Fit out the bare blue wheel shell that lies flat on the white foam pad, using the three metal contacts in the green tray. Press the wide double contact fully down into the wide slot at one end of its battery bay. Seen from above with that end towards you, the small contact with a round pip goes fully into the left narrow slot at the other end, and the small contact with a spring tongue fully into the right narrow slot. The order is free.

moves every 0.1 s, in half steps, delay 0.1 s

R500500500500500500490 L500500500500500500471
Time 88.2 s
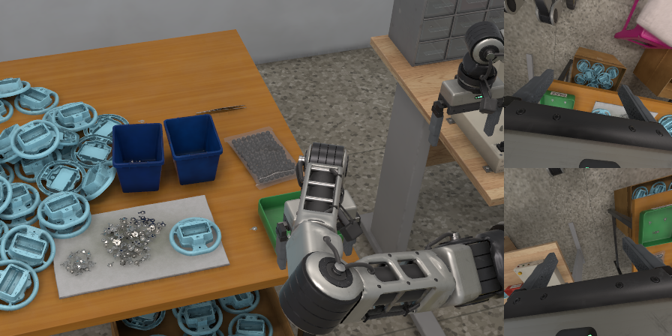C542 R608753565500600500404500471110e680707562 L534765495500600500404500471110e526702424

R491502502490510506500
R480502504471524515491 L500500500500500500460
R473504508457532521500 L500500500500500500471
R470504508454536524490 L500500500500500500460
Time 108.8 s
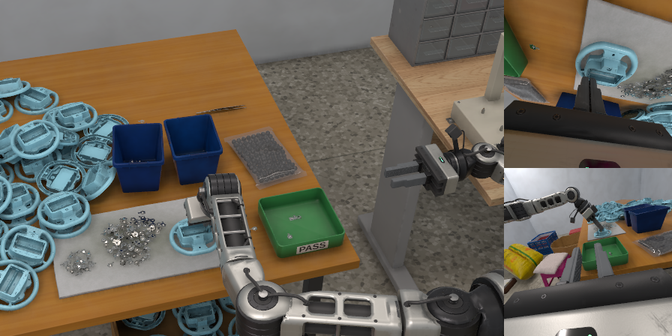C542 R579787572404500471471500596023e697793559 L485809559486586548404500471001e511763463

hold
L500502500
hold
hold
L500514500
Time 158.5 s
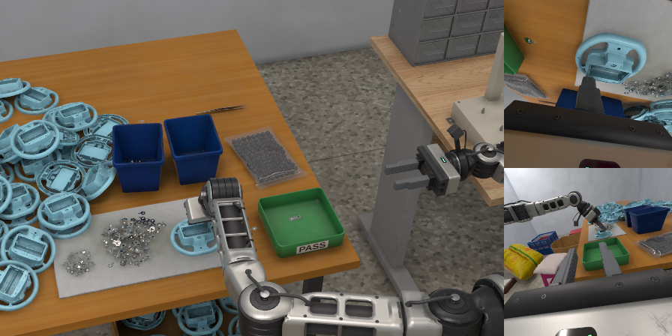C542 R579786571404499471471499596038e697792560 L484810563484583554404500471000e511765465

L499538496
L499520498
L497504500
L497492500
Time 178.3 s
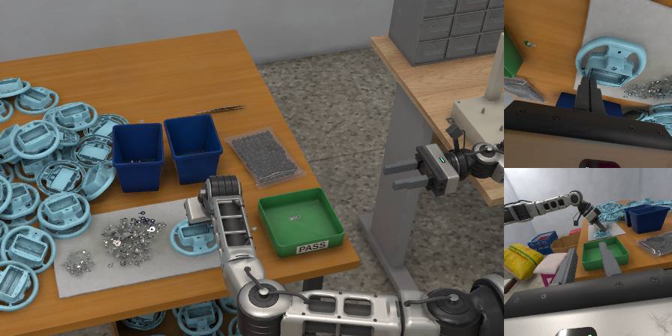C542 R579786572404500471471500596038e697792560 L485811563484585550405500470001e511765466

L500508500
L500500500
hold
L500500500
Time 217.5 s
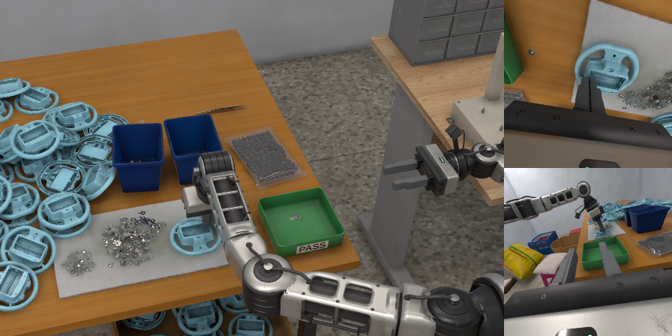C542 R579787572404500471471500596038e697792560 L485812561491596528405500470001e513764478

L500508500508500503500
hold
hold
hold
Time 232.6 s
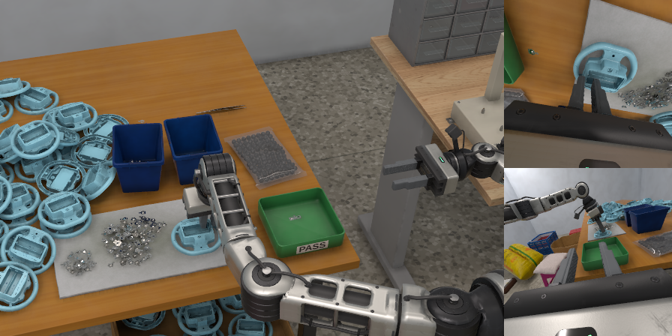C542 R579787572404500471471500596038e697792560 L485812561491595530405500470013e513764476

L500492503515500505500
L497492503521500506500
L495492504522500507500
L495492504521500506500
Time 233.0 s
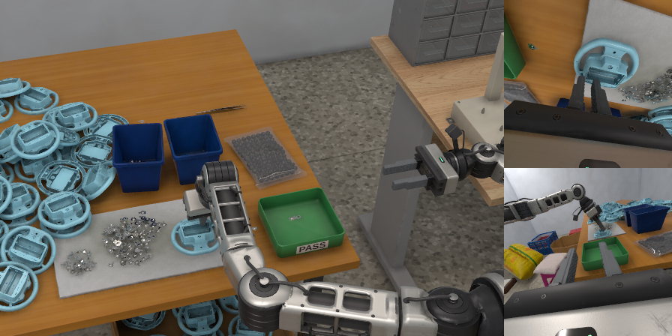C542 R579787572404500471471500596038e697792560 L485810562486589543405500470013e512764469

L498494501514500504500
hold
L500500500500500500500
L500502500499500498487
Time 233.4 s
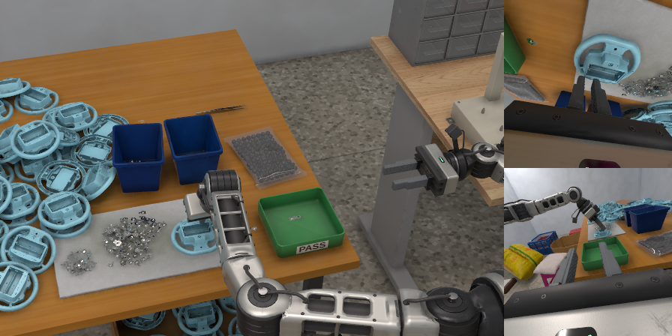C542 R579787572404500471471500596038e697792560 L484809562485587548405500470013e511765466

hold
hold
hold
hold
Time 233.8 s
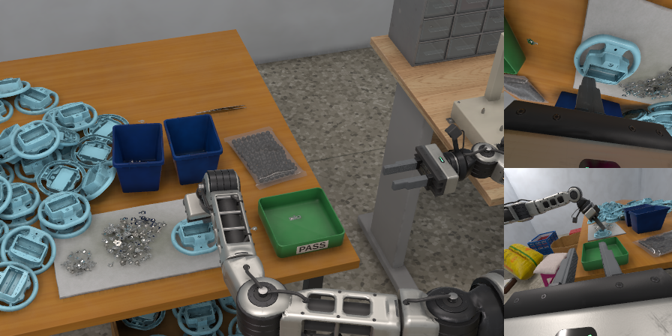C542 R579787572404500471471500596038e697792560 L484809562485587548405500470000e511765466

hold
hold
L500502500
L500504500
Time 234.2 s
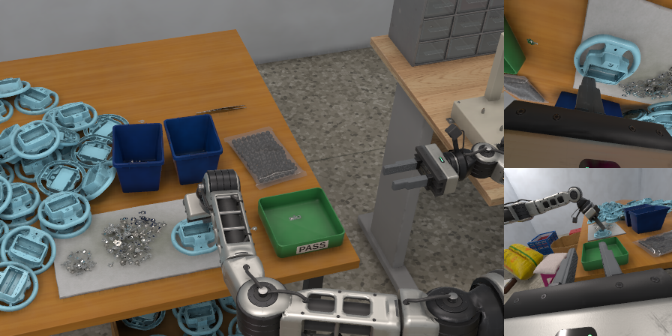C542 R579787572404500471471500596038e697792560 L484809562485587548405500470000e511765466

L500506500
L500506500
L500506500
L500506500
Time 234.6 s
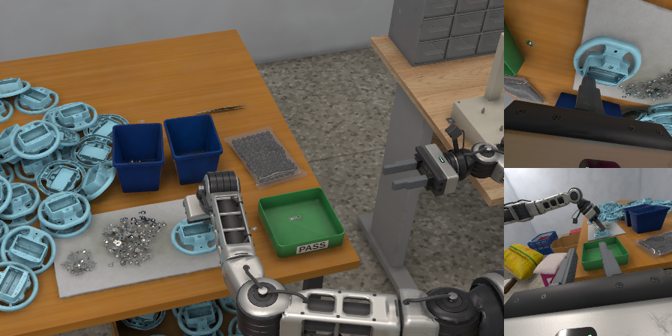C542 R579787572404500471471500596038e697792560 L484810562485587548405500470000e511765466

hold
L500504500
L500504500
hold
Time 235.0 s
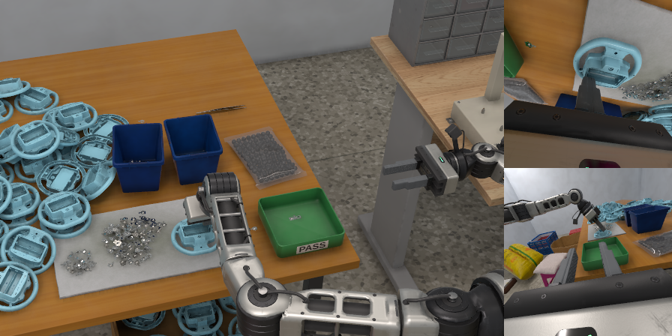C542 R579787572404500471471500596038e697792560 L484811562485587548405500470000e511765466

hold
hold
hold
hold
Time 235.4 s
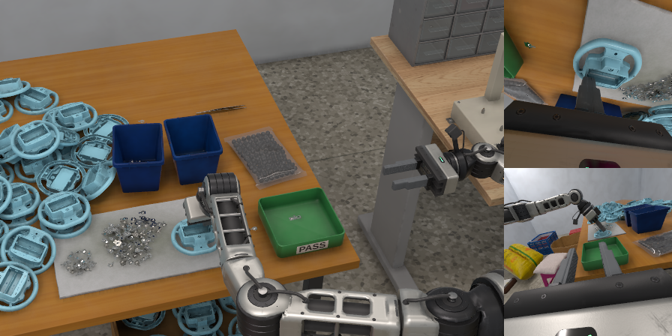C542 R579787572404500471471500596038e697792560 L484811562485587548405500470000e511765466

hold
hold
hold
hold
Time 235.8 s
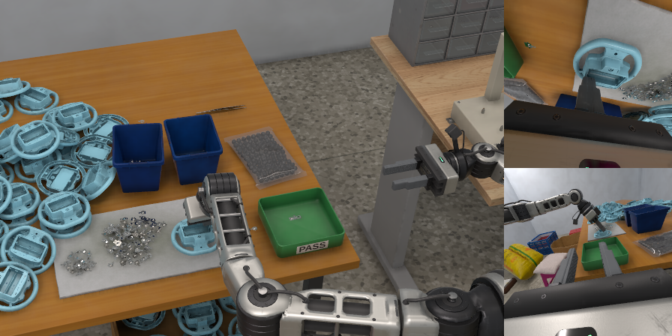C542 R579787572404500471471500596038e697792560 L484811562485587548405500470000e511765466

hold
hold
hold
hold
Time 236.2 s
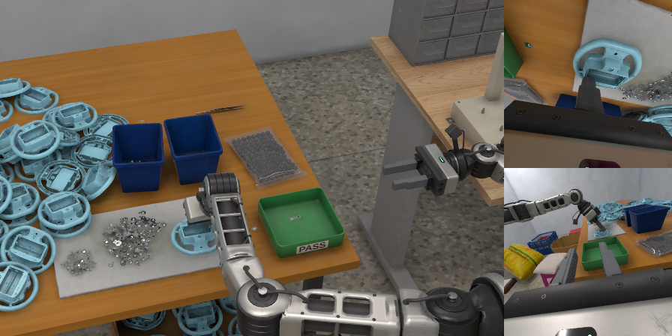C542 R579787572404500471471500596038e697792560 L484811562485587548405500470000e511765466

hold
hold
hold
hold
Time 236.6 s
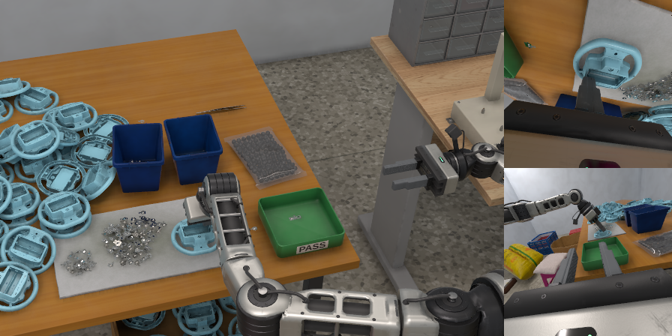C542 R579787572404500471471500596038e697792560 L484811562485587548405500470000e511765466

hold
hold
hold
hold
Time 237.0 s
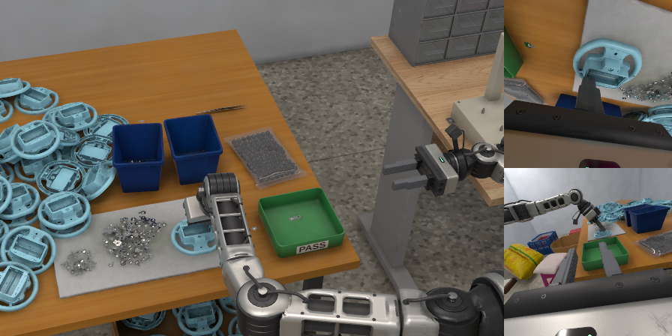C542 R579787572404500471471500596038e697792560 L484811562485587548405500470000e511765466

hold
hold
hold
hold
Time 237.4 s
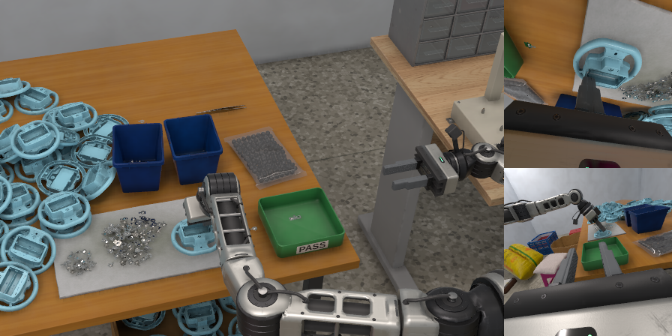C542 R579787572404500471471500596038e697792560 L484811562485587548405500470000e511765466

hold
hold
hold
hold
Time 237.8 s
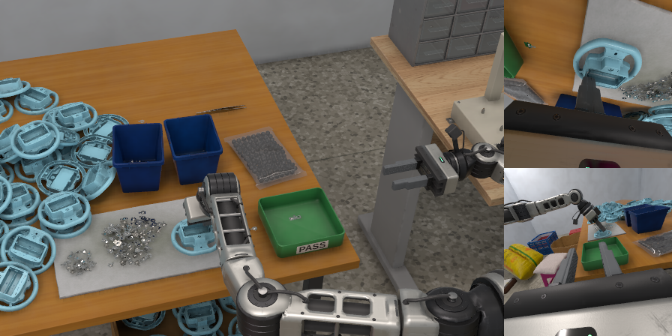C542 R579787572404500471471500596038e697792560 L484811562485587548405500470000e511765466

hold
hold
hold
hold
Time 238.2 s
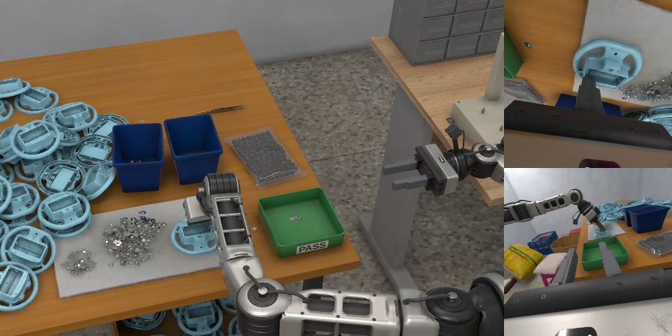C542 R579787572404500471471500596038e697792560 L484811562485587548405500470000e511765466

hold
hold
hold
hold
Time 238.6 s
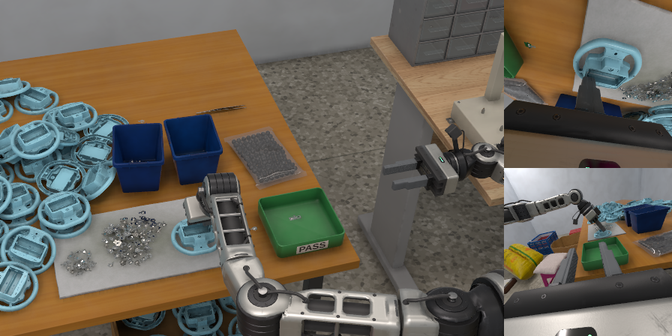C542 R579787572404500471471500596038e697792560 L484811562485587548405500470000e511765466

hold
hold
hold
hold
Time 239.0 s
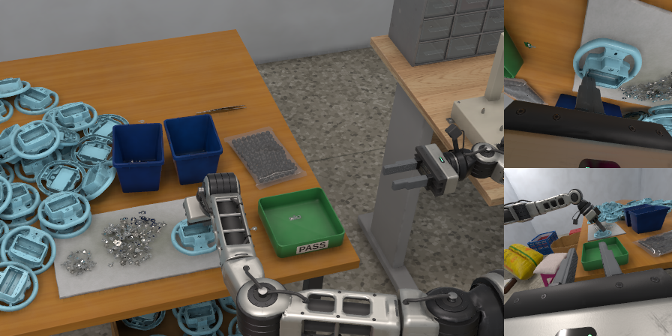C542 R579787572404500471471500596038e697792560 L484811562485587548405500470000e511765466

hold
L498498501
L498496504
L500498506
L500502506
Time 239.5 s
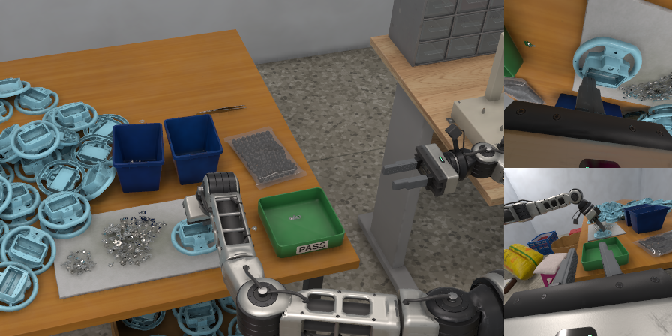C542 R579787572404500471471500596038e697792560 L484811562485587548405500470000e511765467

L498504504
L500506503
L500506500
L502508499
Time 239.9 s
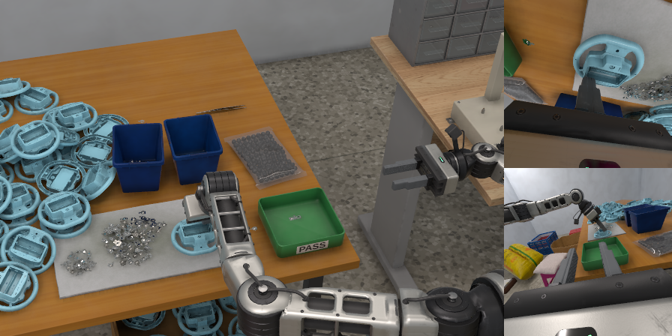C542 R579787572404500471471500596038e697792560 L484811563485587548405500470000e511765468

hold
hold
hold
hold
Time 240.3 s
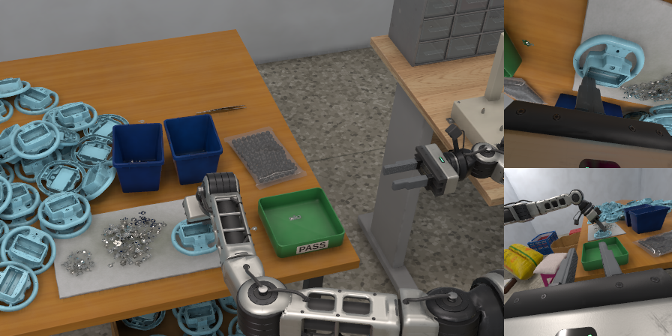C542 R579787572404500471471500596038e697792560 L484812563485586548405500470000e511765467

L500498500
L502486499
L511464504497500500500
L527448506493500498510e500478516
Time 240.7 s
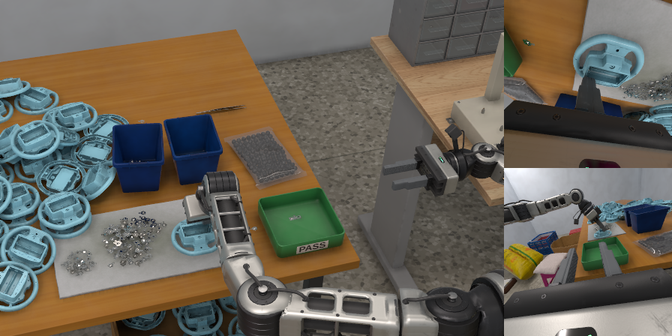C542 R579787572404500471471500596038e697792560 L484811563485587548405500470000e511765468

L550454515486500496500
L570468519479500494519
L592484526472502492500
L603494530468500491509
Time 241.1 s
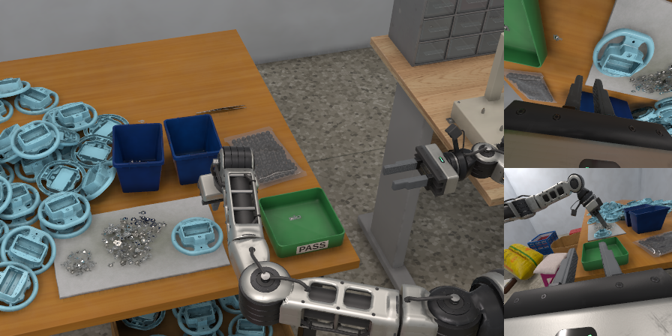C542 R579787572404500471471500596038e697792560 L494802566488591539405500470019e512761474

L608500530467500489500e532480589
L608500530468500491510
L597502527471500491500
L585512521475500493500
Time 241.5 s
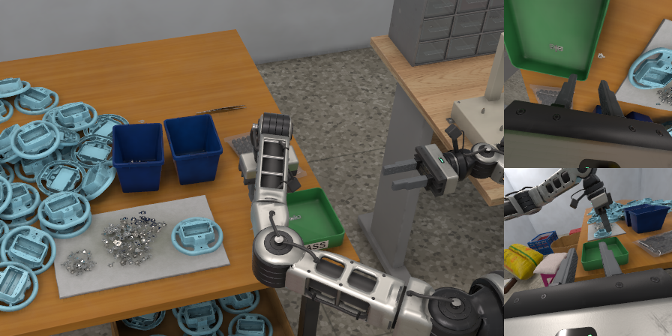C542 R579787572404500471471500596038e697792560 L520801573495599514404499470038e521758497

L561524516482500495500
L540534510488502495500
L518544505
L505546503
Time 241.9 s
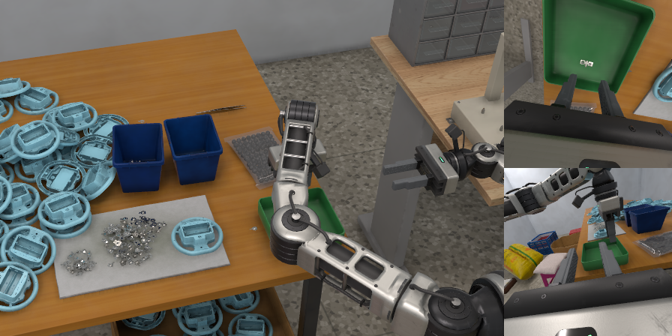C542 R579787572404500471471500596038e697792560 L531805576499600502404500471038e526759504

L500532500
hold
L500500500
hold
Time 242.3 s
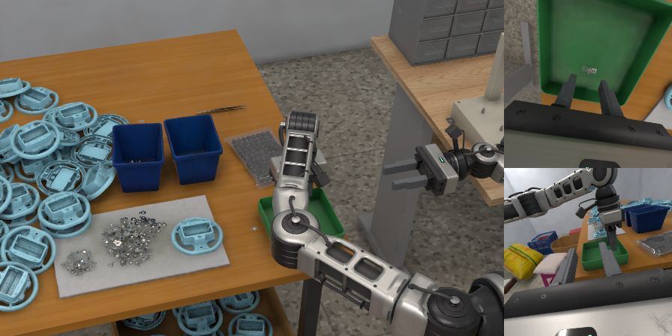C542 R579787572404500471471500596038e697792560 L532812576500600501404500471038e526762504

L500502500
L498520501
L497538503
L498536501
L501522502
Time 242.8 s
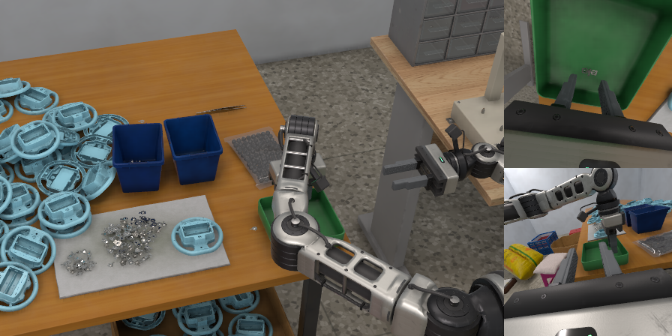C542 R579787572404500471471500596038e697792560 L531817577500600501404500471038e526765504

L501510502
L500506500
hold
L500502500500498500492
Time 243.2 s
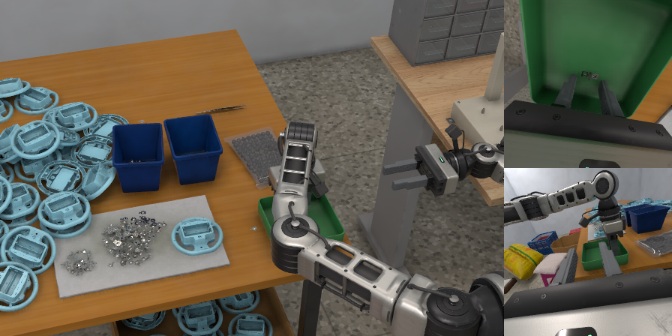C542 R579787572404500471471500596038e697792560 L531819577500600501404500471038e526765504

hold
hold
hold
L502502499500500500496
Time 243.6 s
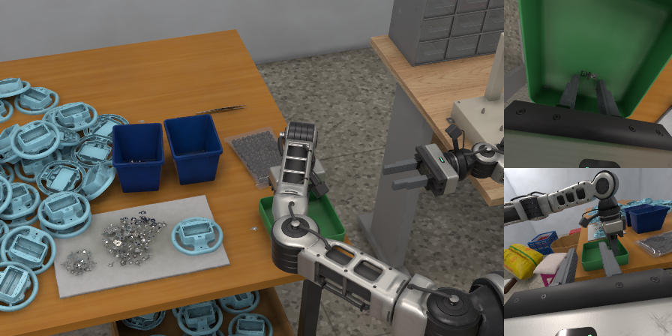C542 R579787572404500471471500596038e697792560 L531819577500600501405500470030e526765504

hold
hold
L500502500500500500494
hold
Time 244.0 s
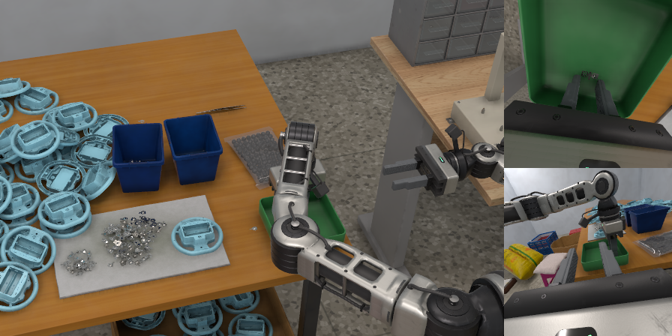C542 R579787572404500471471500596038e697792560 L532819577500600501405500470027e526765504

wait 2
L500494500e500488503
R497500500 L500482500
R481500493 L498448501500500500500
R463500487 L499420498500498500500
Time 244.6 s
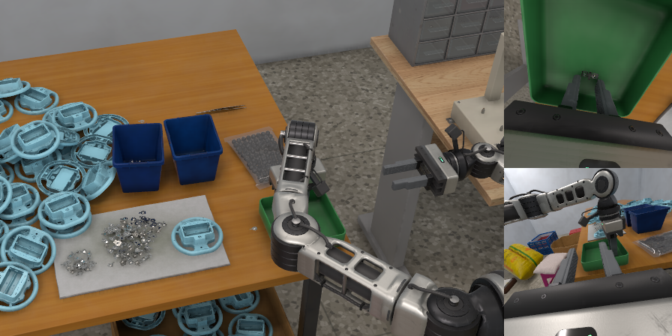C542 R578787572404500471471500596038e697792560 L532817577499600501405500470026e526763504

R453500485 L500418494500486500500
R454500487 L504434489499472498500
R454500487 L504454483499458498500
R454500487 L504468478500446500500
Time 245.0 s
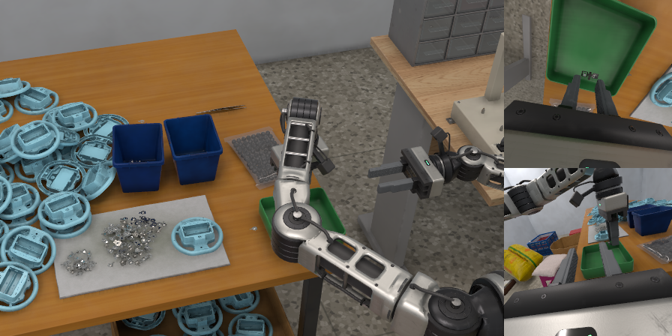C542 R569787569404500471471500596038e689792560 L532801575500600501408500460026e526757504

R453500485 L505478475500438500500
R454500484 L503480473499436498500e487488479
R456500486 L503482473499436498500
R454500487 L506482473500434500500
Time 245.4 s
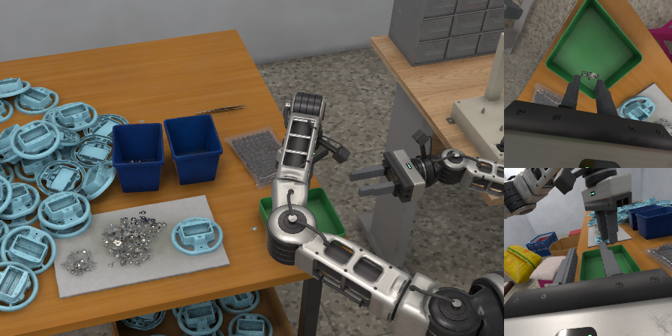C542 R558787565404500471471500596038e678792559 L533795570500600501438500421026e523755499

R454502487 L506480473500434500500
R454500487 L505480475499434498500
R457500487 L503482473499434498500
R460500487 L505482472499436498500e490490479
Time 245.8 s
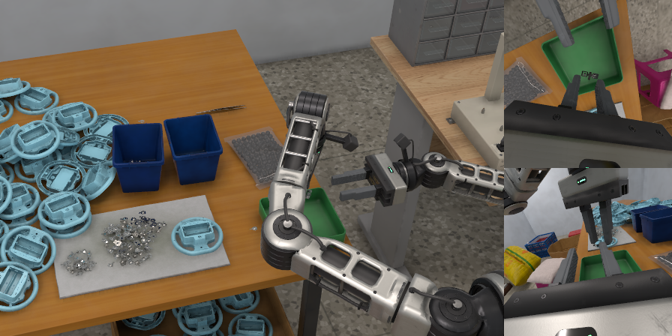C542 R549787563404500471471500596038e671791557 L534791565499600501477500403026e521754496

R464500489 L506480473500436500500e491488481
R471498491 L506482476500440500500e493490482
R475500493 L502490485499462498500
R479500494 L500496494499486498500
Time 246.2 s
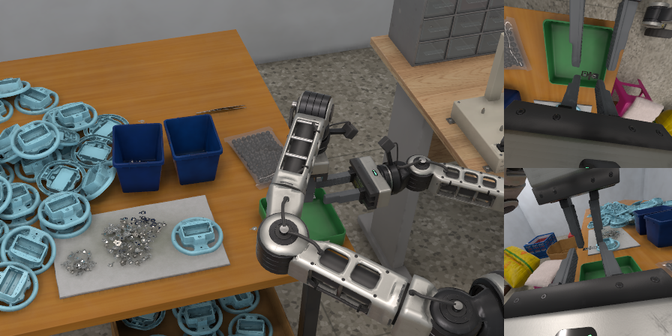C542 R542787560404500471471500596038e663790555 L535788559500600500523500403026e519752491

R486500496
hold
hold
hold
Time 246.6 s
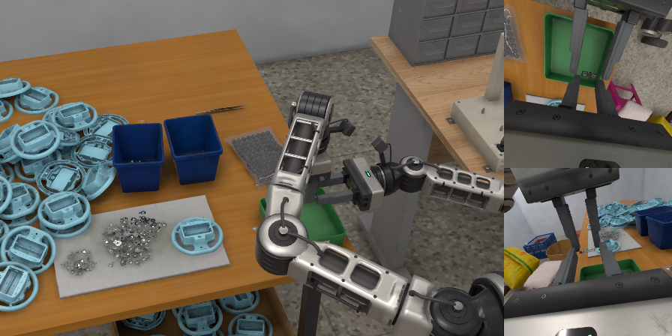C542 R539786559404500471471500596038e660790553 L535787558500600500529500404026e519752491

R500502497
R499504496
R499504498
hold
hold
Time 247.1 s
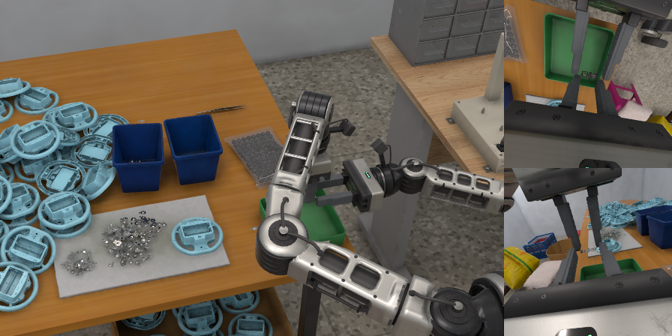C542 R538787559404500471471500596038e660790553 L535787558500600500529500404026e519752491

R500500500500500500462
hold
hold
hold
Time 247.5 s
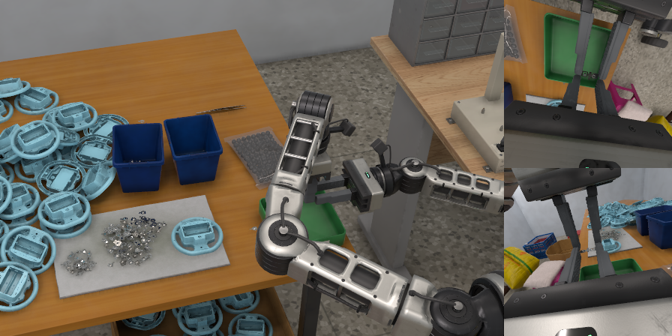C542 R538787559404500471471500596026e660790553 L535787558500600500529500404026e519752491

hold
hold
L500500500500500500512
hold
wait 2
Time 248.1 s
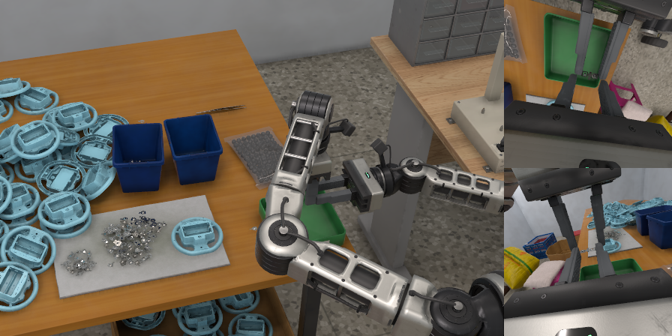C542 R538787559404500471471500596026e660790553 L535787558500600500529500404038e519752491

L496498498
L489498496
L483498496502500496500
L483498496505500488497
R500500500478500493500 L490502498509500474500
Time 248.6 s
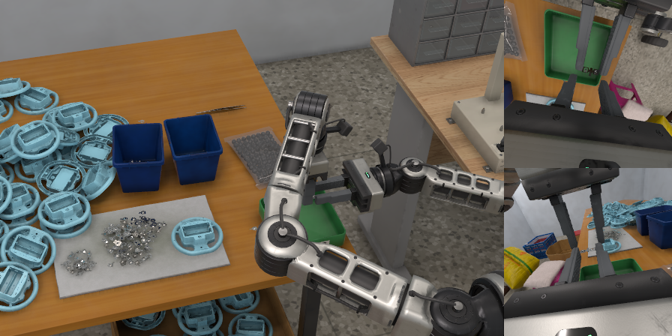C542 R538787559404500471471500596026e660790553 L533787558501600500529500404038e518752490

R500500500439500482500 L499504498513500457494
R500500500410500473500 L500506500515498447490
R499500498400500470500 L500504500517498443500
R500498500400500470500 L503504500518500442495
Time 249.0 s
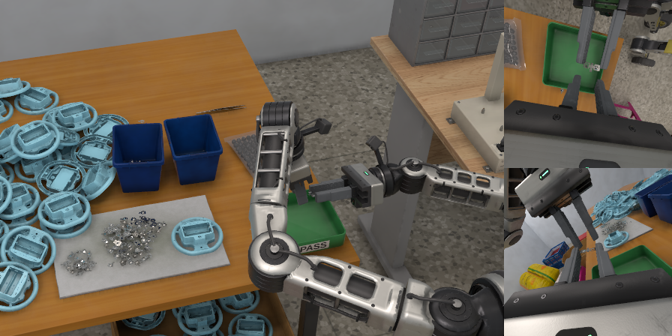C542 R538787559404500471473540588026e660788554 L532787557529595509529500404025e515757484

R500500500400500470500e502472511 L503506500520500443500
R500500500399500469500 L503506500518500445495
R501500502399498469500 L501504502517500443500
R501500502422498478500 L504504502513500451500
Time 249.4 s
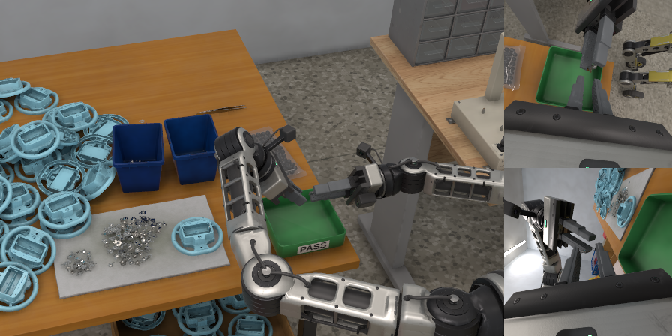C542 R538787559404500471489593535026e661783556 L533788557566573520529500404015e513764478

R500500500463500487500 L508504503511500467500
L514502504505500482500
R500500500500500500500 L517500504502500493500
L517500504500500497497
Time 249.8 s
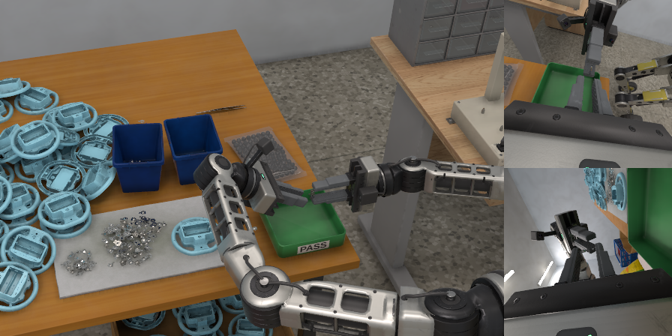C542 R538787559404500471500600500026e661780557 L534789558582551525529500404015e513769477

hold
hold
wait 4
L497498500
hold
